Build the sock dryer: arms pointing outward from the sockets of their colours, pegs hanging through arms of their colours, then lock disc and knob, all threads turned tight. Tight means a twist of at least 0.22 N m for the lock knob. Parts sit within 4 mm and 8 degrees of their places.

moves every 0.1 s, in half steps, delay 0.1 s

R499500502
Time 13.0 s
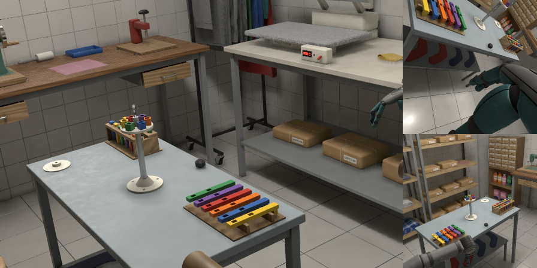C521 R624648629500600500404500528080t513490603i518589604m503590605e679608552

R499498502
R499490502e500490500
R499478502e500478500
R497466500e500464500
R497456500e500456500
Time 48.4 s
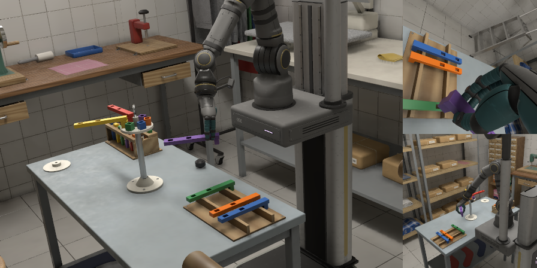C521 R492644633495599510491509401015t513525604i518552605m503553605e538546693

R436432542510578498500
R436434545507578498500
R435436547503578500500
R434438548502578501500
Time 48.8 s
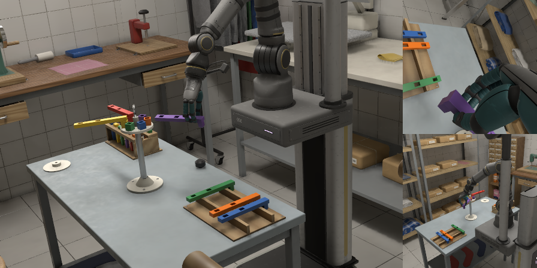C521 R481632640503599516447515416015t513525604i518552605m503553605e543544701

R432442550499578504500
R432446550496578507500
R431452551495576512500
R433460553495576514500
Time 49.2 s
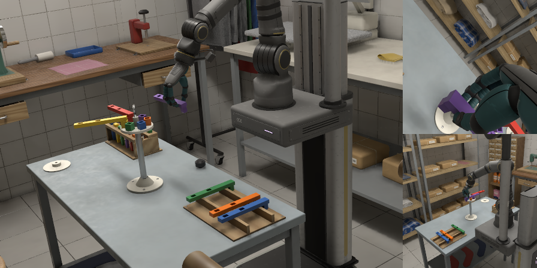C521 R470622649507599512415512449015t513525604i518552605m503553605e545544704

R430468553497576516500
R427476556498576517500
R423486557501576517500
R422500559502574515500
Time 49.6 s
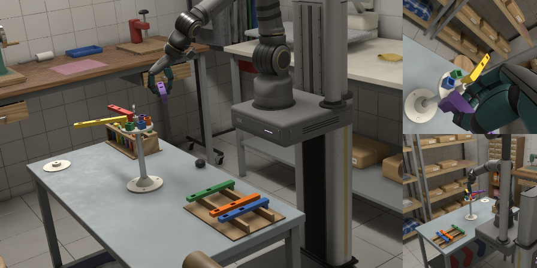C521 R457616658502600508400503492015t513525604i518552605m503553605e544544702

R420520558502574513500
R426540554503570508500
R445556542503552505500
R468560525503530503500
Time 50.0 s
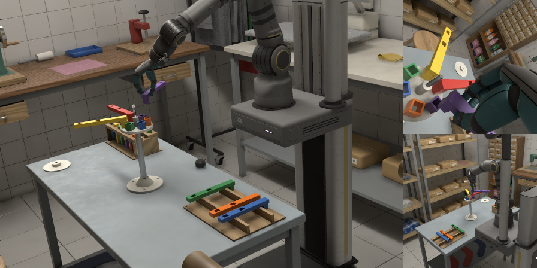C521 R444620668499600509407496536015t513525604i518552605m503553605e535546695

R486544509502512501500
hold
hold
hold
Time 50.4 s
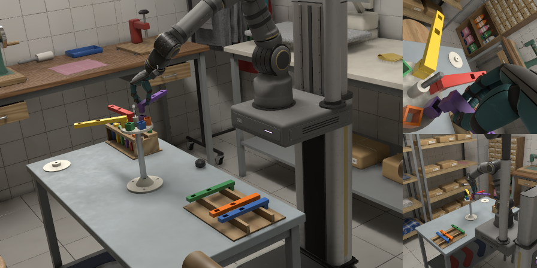C521 R441627670499599510410495544015t513525604i518552605m503553605e528548690

R498508499501502498500
R495518496501504498500
R495526496
R496528499501502498500
R499528502
